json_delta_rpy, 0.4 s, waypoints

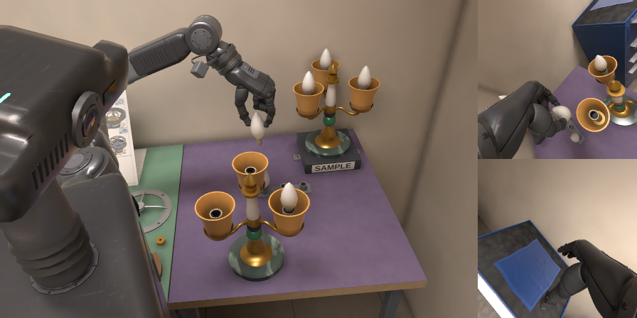R 338 -518 510, 0 0 -100, 100 0 0, 96, tips 15 -12 123, 21 106 124, 4 106 125, -13 107 122, -28 104 102. L 369 386 318, 1 1 -100, -81 58 0, 14, tips 15 -26 124, 15 -65 125, 7 -45 64, -10 -41 58, -22 -41 53. Base. Camera 91 -308 811, 24 74 -62, 93 -37 -8

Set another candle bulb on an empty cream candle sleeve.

{"right": {"position": {"x": -0.4, "y": 0.1, "z": 0.2}, "rotation": {"roll": 0.0, "pitch": 0.3, "yaw": 0.0}}, "left": {"position": {"x": -41.1, "y": -30.7, "z": -6.1}, "rotation": {"roll": -0.4, "pitch": 0.5, "yaw": 5.2}, "grip": 0.00, "thumb": {"thumb_x": 0.6, "thumb_y": -7.2, "thumb_z": -1.6}, "index": {"index_x": 1.1, "index_y": 7.6, "index_z": -1.8}, "middle": {"middle_x": 0.0, "middle_y": 0.0, "middle_z": -0.1}, "ring": {"ring_x": 0.5, "ring_y": 1.4, "ring_z": 1.2}, "little": {"little_x": 0.7, "little_y": 0.8, "little_z": 0.5}}, "base": {"forward": 0.1, "left": 0.0, "turn_left": 0.0}}
